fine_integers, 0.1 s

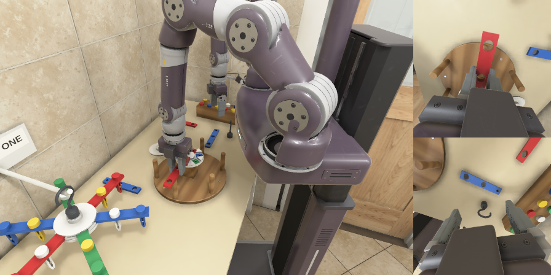R 193 -372 965, 0 0 -100, 29 -96 0, 94. L 334 -11 923, -1 1 -100, 94 -34 -1, 25. Base. Camera 235 596 1465, 0 -83 -56, -100 -1 1
19290,-37188,96464,-31056,-4597,50,9400,33438,-1137,92261,-25645,-18019,20,2509,0,0,0

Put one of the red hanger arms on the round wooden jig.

19294,-37172,96467,-31054,-4596,31,9400,33704,-1293,91616,-25808,-17796,13,1521,-2,-3,1
